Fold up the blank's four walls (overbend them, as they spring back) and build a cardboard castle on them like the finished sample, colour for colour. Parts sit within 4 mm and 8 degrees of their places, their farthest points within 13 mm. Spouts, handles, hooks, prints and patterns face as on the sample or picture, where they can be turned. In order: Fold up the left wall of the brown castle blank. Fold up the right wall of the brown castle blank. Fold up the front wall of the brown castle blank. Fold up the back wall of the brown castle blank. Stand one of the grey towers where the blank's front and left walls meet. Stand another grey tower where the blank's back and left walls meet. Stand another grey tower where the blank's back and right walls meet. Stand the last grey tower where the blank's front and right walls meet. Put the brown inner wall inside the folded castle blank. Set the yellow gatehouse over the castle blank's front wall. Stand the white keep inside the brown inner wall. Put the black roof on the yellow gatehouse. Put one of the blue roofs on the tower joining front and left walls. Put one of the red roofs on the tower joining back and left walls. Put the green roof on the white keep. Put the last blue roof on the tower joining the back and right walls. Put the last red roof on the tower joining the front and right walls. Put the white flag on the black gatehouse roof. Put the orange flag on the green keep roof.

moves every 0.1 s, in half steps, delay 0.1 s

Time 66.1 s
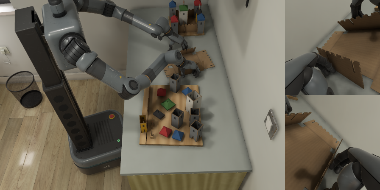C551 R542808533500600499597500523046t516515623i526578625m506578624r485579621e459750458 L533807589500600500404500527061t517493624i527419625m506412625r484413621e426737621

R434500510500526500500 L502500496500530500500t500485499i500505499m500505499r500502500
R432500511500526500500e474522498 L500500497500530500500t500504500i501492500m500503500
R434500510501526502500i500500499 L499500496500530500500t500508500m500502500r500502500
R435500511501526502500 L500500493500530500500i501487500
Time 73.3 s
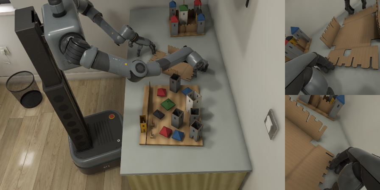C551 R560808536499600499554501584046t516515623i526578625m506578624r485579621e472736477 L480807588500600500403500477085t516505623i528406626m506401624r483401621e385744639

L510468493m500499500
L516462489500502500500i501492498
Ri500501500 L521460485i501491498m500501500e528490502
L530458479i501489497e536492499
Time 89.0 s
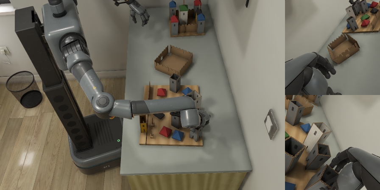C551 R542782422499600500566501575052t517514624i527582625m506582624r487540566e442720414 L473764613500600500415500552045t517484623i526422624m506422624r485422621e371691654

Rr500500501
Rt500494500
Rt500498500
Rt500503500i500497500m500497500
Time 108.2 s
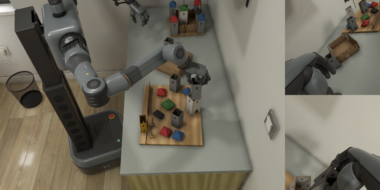C551 R543738461500600499600500503038t517519624i526574625m506574624r486543557e442697411 L473764613500600500415500552045t517484623i526422624m506422624r485422621e371691654

R510508605500474500500
R509520604503474500500
R508526602503474500500
R509528601502474499500
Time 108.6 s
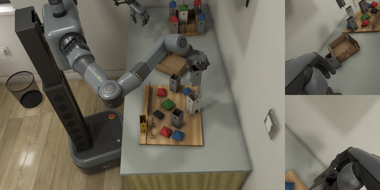C551 R545740481499600499598501520038t517519624i526574625m506574624r486543557e451706417 L473764614500600500415500552045t517484623i526422624m506422624r485422621e371691654

R509528601502474499500
R508528602500474500500
R508526602500474500500
R508526602502474499500
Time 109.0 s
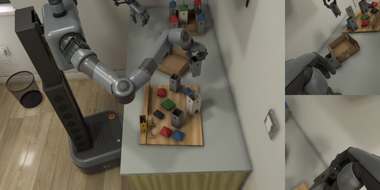C551 R547747505499600499591501541038t517519624i526574625m506574624r486543557e464716432 L473764614500600500415500552045t517484623i526422624m506422624r485422621e371691654

R508528602502474499500
R508528602502474499500
R509526604502474499500e534510569
R509526601502476499500
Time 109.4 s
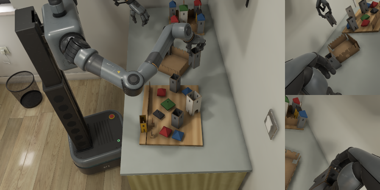C551 R549752525499600499583501556038t517519624i526574625m506574624r486543557e470720442 L473764613500600500415500552045t517484623i526422624m506422624r485422621e371691654

R508526602502474499500
R508528602502474499500
R509528601502474499500
R508528599502476499500
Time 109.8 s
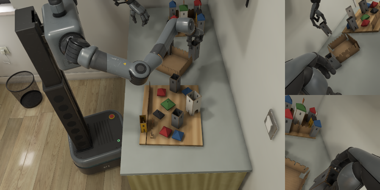C551 R552758547499600500571501571038t517519624i526574625m506574624r486543557e477722459 L473764613500600500415500552045t517484623i526422624m506422624r485422621e371691654

R508526585502480499500
R506526569502482499500
R505524538
R500520514500496500500
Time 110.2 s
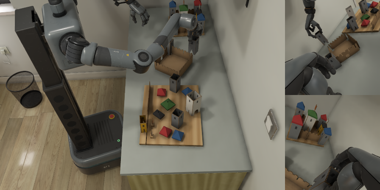C551 R553765564499600500559500581038t517519624i526574625m506574624r486543557e479721479 L473764614500600500415500552045t517484623i526422624m506422624r485422621e371691654

R501512502
hold
hold
hold
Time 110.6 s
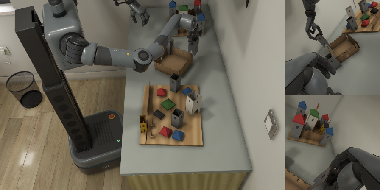C551 R554766564499600500559501581038t517519624i526574625m506574624r486543557e479722480 L473764613500600500415500552045t517484623i526422624m506422624r485422621e371691654

R499504498500500497500
R499510498502500496500
R500516497
R500520497502500499500
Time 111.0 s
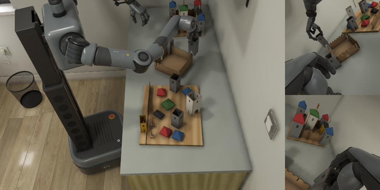C551 R553768564501600501559499581038t517519624i526574625m506574624r486543557e479723479 L473764614500600500415500552045t517484623i526422624m506422624r485422621e371691654

R500522500
R500524500
R500528500
R500536500
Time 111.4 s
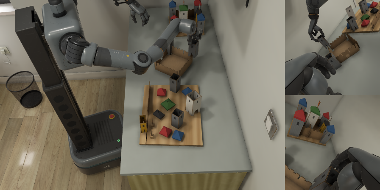C551 R554773564501600501559498581038t517519624i526574625m506574624r486543557e478725479 L473764614500600500415500552045t517484623i526422624m506422624r485422621e371691654

R500540500
R501538502
R502540499
R500542500
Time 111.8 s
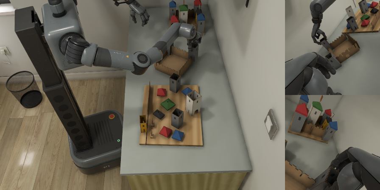C551 R554780564501600501559498581038t517519624i526574625m506574624r486543557e477727481 L473764613500600500415500552045t517484623i526422624m506422624r485422621e371691654

R502534499
R502524499
R501520502500500503500
R501514502499500506500
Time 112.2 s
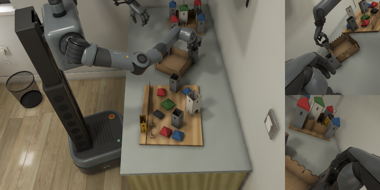C551 R554787564501600501559499581038t517520624i526574625m506574624r486543557e476729484 L473764613500600500415500552045t517484623i526422624m506422624r485422621e371691654

R503506500
hold
hold
R502500499
hold
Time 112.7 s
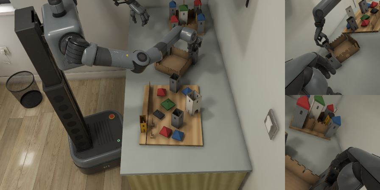C551 R554787564499600500559500581038t517520624i526574625m506574624r486543557e476728485 L473764613500600500415500552045t517484623i526422624m506422624r485422621e371691654

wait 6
Rt502512498m500495500
Rt501506499i500497499m500498500
R500500500t500499500i500501500m500500499
Rm500501499
Rt500499500i500501500m500502500
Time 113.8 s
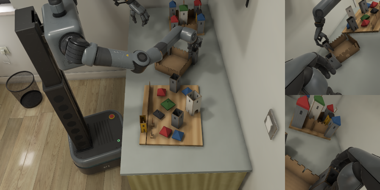C551 R555787564499600500559500581041t517518624i526575625m506575625r486543557e476728485 L473764614500600500415500552045t517484623i526422624m506422624r485422621e371691654

Rt500499500i500502500m500502500
Rt500497500i500503500m500503500
Rt500492500i501508500m500507500r500498504
Rr500499505
Rt500496500i500504500r500499505
Rt500501500i500499500m500501500r500499505
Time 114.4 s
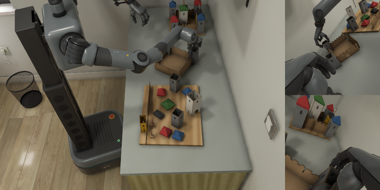C551 R555787564499600500559500581057t517510624i527583625m506583625r487542561e476728485 L473764614500600500415500552045t517484623i526422624m506422624r485422621e371691654

R500494500t500499500i500501500m500502500r500499505
R497486500i500502500r500499504
R495468493
R492450486i500501500
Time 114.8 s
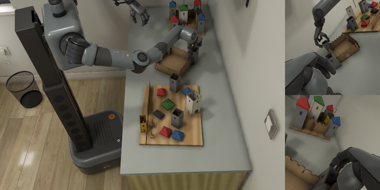C551 R554786564499600501559500581058t517510624i527584625m506584625r487540566e476728484 L473764614500600500415500552045t517484623i526422624m506422624r485422621e371691654

R483440468t500497500i500502500m500502500
R468444444
R458458422t500498500
R450476408m500501500
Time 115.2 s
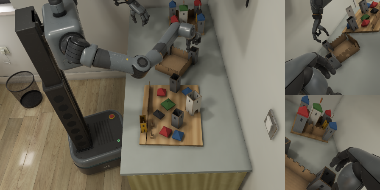C551 R551775558499600501559500581062t517507624i527586625m506586625r487540567e477728472 L473764614500600500415500552045t517484623i526422624m506422624r485422621e371691654

R447488403
R445492400498500501500e462496390
R445494400
R445494400498498501500
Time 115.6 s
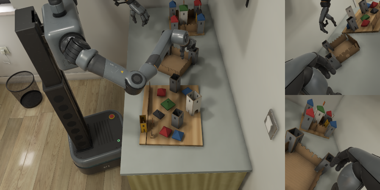C551 R540770538500600500559500581064t517507624i527586625m506587625r487540567e470729449 L473764613500600500415500552045t517484623i526422624m506422624r485422621e371691654

R444494402
R444494402
R450496411
R457498421
